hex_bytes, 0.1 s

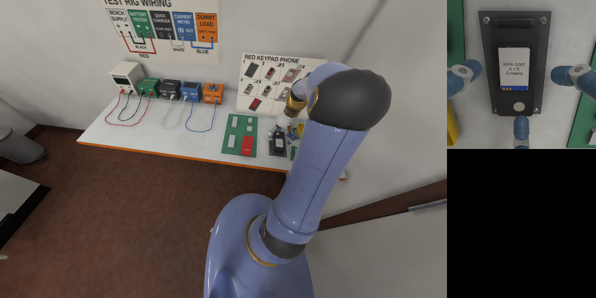R 269 556 458, 0 100 1, -78 -1 63, 74, tips 0 -53 147, 36 21 144, -35 20 143. Base. Camera 618, 0 82 57, 100 0 0

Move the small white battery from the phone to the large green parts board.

7E97F081980080080091B8008197F381D80A8147D5817827800800800
